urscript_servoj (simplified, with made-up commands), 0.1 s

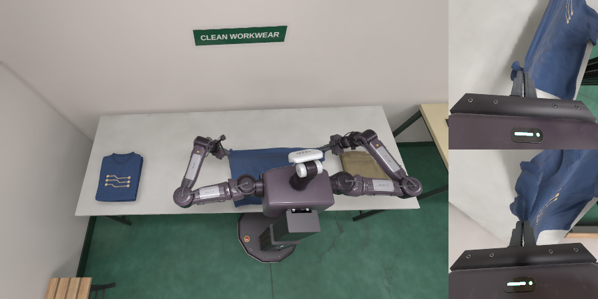R joints 98 99 -93 129 -68 27 39, 362 -267 240, 14 57 -81, -99 8 -11, 3. L joints 93 102 -88 124 -72 31 -130, 359 312 240, 14 -57 -81, -93 -36 9, 2. Torso joints 756. Base. Camera -259 289 1554, 44 3 -90, -2 -100 -4
right: servoj([1.7122, 1.7355, -1.6192, 2.2529, -1.1839, 0.4767, 0.6800])
right: rq_move(247)
left: servoj([1.6282, 1.7888, -1.5363, 2.1556, -1.2500, 0.5401, -2.2615])
left: rq_move(249)
set_torso([0.756])
set_base([0.000, 0.000, 0.0000])

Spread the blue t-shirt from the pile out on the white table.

right: servoj([1.7106, 1.7312, -1.6205, 2.2480, -1.1850, 0.4733, 0.6760])
right: rq_move(243)
left: servoj([1.6274, 1.7868, -1.5368, 2.1544, -1.2510, 0.5354, -2.2585])
left: rq_move(246)
set_base([0.000, 0.000, -0.0002])
